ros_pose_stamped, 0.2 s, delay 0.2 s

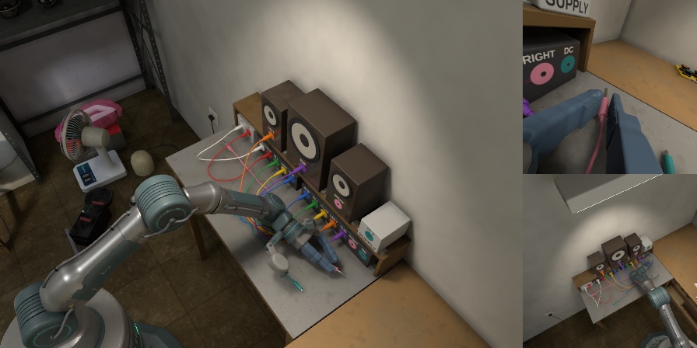R 781 -42 34, 51 -78 -37, -82 -57 5, 12. Base. Camera 456 -517 1167, 16 60 -78, 95 -30 -3
pose: {position: {x: 0.7814, y: -0.0418, z: 0.0343}, orientation: {x: 0.739, y: -0.371, z: 0.488, w: 0.281}}
gripper: {position: 0.0122}
base: {forward: 0.0000, left: 0.0000, turn_left: 0.000}

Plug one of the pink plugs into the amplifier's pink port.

pose: {position: {x: 0.7772, y: -0.0632, z: 0.1447}, orientation: {x: 0.712, y: -0.404, z: 0.516, w: 0.253}}
gripper: {position: 0.0004}
